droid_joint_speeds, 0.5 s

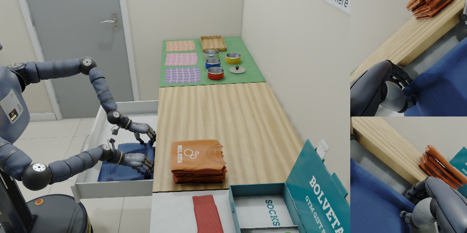R joints 67 29 -96 83 8 -49 88, 679 -102 78, 36 4 -93, 93 8 36, 24, tips 15 27 124, 21 67 126, 4 67 125, -12 68 121, -28 70 109. L joints 89 21 -131 82 -164 42 -66, 678 102 76, 31 -3 -95, -94 10 -31, 25, tips 15 -27 124, 21 -67 125, 4 -68 125, -13 -67 122, -28 -69 109. Torso joints 636. Base. Camera 847 -1135 1052, -1 83 -55, 100 -2 -5

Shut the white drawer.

[0.15, 0.12, 0.00, 0.31, 0.19, -0.19, -0.09, 0.74, 0.000, 0.000, 0.000, 0.000, 0.000, 0.000, 0.000, 0.000, 0.000, 0.000, 0.000, 0.000, 0.000, 0.000, 0.000, 0.15, 0.15, 0.13, 0.30, 0.22, 0.14, -0.26, 0.74, 0.000, 0.000, 0.000, 0.000, 0.000, 0.000, 0.001, 0.008, -0.001, 0.000, 0.000, 0.000, 0.000, 0.000, 0.000, -0.011, 0.000, 0.000, 0.000]
